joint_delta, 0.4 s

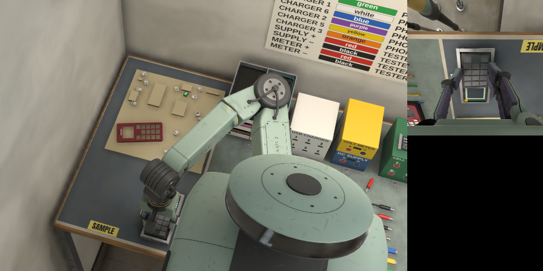R joints -10 100 -75 142 -72 91 -25, 260 284 39, 0 0 -100, 1 100 0, 53. Torso joints 576. Base. Camera -330 93 1525, 50 9 -86, 26 -96 5

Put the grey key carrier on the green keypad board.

R499500496499497499500509 B500500500
